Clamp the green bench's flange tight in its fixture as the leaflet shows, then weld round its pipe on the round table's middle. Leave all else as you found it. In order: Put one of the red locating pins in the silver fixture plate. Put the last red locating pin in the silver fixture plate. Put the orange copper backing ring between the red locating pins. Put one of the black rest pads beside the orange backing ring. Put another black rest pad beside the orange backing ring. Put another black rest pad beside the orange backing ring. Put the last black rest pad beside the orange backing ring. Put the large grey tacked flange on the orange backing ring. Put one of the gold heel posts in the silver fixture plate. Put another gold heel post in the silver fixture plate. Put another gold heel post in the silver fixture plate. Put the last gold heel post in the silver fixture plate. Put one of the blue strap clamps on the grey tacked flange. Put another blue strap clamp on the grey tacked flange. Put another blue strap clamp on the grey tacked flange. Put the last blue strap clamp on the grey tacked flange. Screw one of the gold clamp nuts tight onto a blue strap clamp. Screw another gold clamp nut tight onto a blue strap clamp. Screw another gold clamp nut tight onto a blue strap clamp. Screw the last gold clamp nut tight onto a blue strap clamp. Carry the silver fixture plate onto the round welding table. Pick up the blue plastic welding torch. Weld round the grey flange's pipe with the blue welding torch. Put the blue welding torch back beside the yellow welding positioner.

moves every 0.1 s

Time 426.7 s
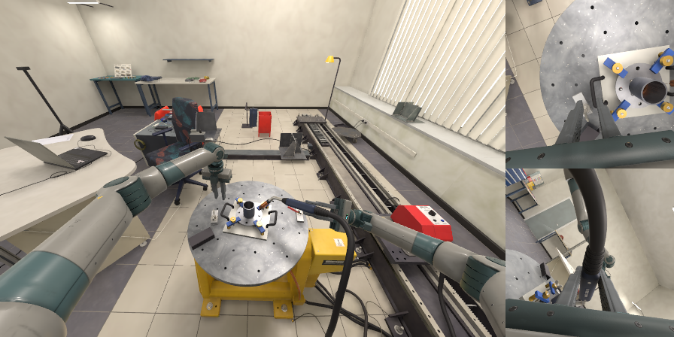C536 R551629363403476505522424562034e636606286 L457656402499600500598501480028e411583330 E500535

hold
hold
L499499498
hold
hold
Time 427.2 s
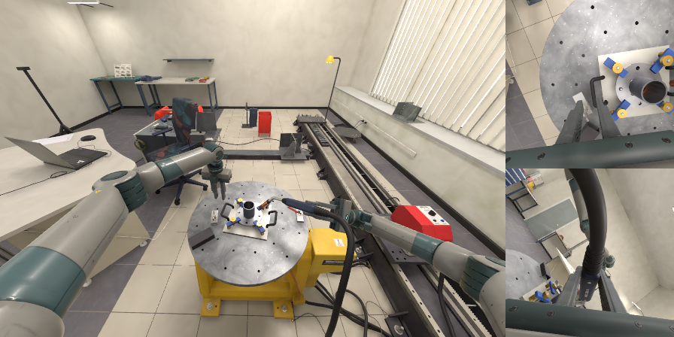C536 R551629363403476505522424562034e636606286 L457656402499600500598500480028e410578331 E500535

L503492497501503501503
L508485495502506502511
L517474491504511503500
L526467487505514504518e504480505
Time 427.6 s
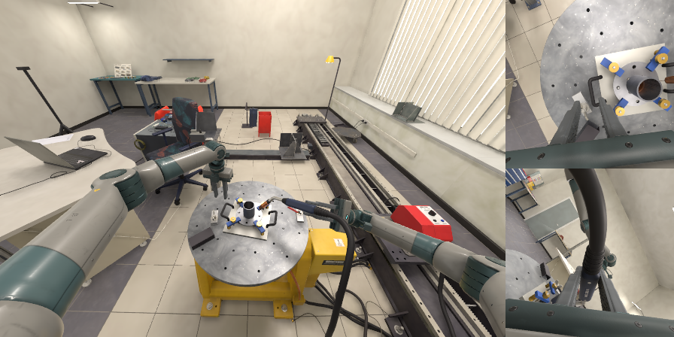C536 R551629363403476505522424562034e636606286 L459652401498600502597503475039e410577331 E500535

L538461483506518505500e512478508
R499496500497501501500 L547459481506520506522e518476508
L555461479506522506500
L558465478506522507522
